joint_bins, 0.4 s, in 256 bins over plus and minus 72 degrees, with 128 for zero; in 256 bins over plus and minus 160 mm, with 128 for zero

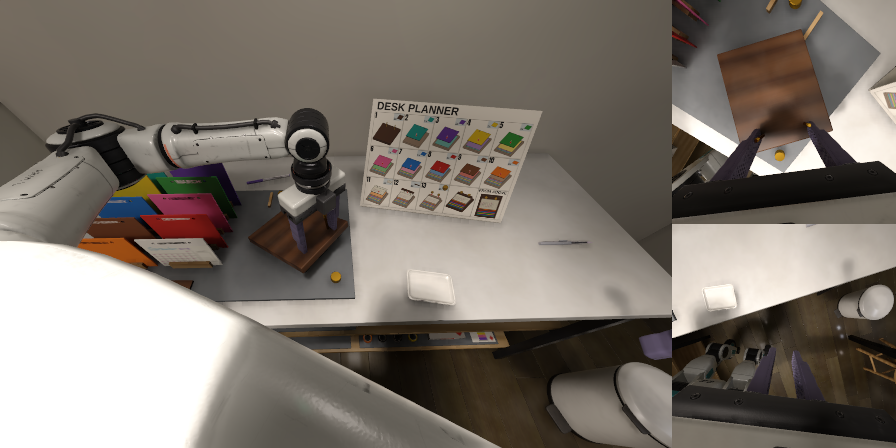R joints 118 74 -104 124 -76 97 -130, 350 -320 1031, 0 0 -100, 0 -100 0, 30. L joints 72 48 -78 113 78 -94 -47, 415 202 893, 0 1 -100, 93 -36 0, 85. Torso joints 380. Base. Head 24 52. Camera 139 31 1342, 57 25 -78, 41 -91 0

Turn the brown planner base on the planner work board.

128 128 128 128 128 128 128 60 128 152 123 151 130 135 66 71 128 128 128 128 128 128
